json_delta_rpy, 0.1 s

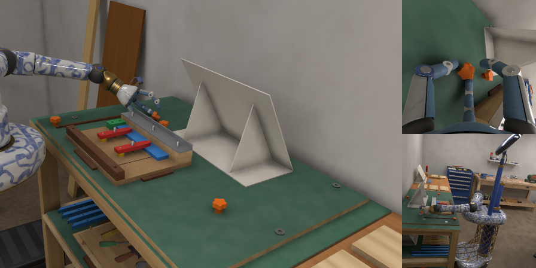R 659 84 43, 58 -65 -49, -49 -76 44, 48, tips 0 -32 146, 28 16 146, -27 16 147. Base. Camera -131 -1149 593, 59 70 -39, 78 -62 8

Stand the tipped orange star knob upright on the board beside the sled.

{"arm": {"grip": 0.32, "thumb": {"thumb_x": 0.0, "thumb_y": 1.8, "thumb_z": 0.3}, "index": {"index_x": -2.0, "index_y": -1.1, "index_z": 0.1}, "middle": {"middle_x": 3.7, "middle_y": -1.9, "middle_z": 0.1}}}
